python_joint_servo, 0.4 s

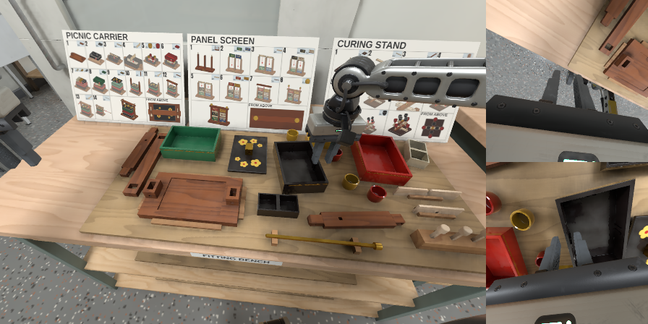R joints 98 56 -108 100 -88 78 51, 449 -279 81, 0 0 -100, 12 99 0, 24. L joints 102 64 -92 99 -83 98 -144, 439 330 193, -1 0 -100, 0 -100 0, 24. Torso joints 377. Base. Head -10 46. Camera 119 -14 451, 68 -12 -72, -17 -98 0
right.servo_j([1.709, 0.978, -1.887, 1.754, -1.528, 1.360, 0.882])
right.gripper.move(0.024)
left.servo_j([1.776, 1.112, -1.601, 1.723, -1.448, 1.712, -2.521])
left.gripper.move(0.024)
torso.move(0.377)
base.move(0.000, 0.000, 0.000)
head.move(-0.175, 0.803)

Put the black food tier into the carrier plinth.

right.servo_j([1.649, 0.966, -1.904, 1.737, -1.570, 1.299, 0.894])
head.move(-0.176, 0.804)
